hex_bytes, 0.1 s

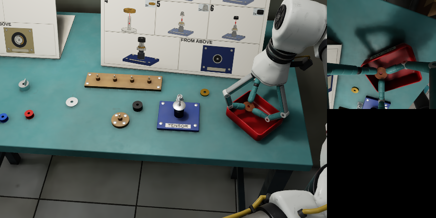R 193 742 573, -18 98 2, -29 -3 -96, 23, tips 0 -17 166, 16 9 167, -16 9 167. Base. Camera 1622, -1 78 62, 100 1 0

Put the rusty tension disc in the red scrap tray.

7FF7FE809800800800F448007E780B8278188137E1813810800800800
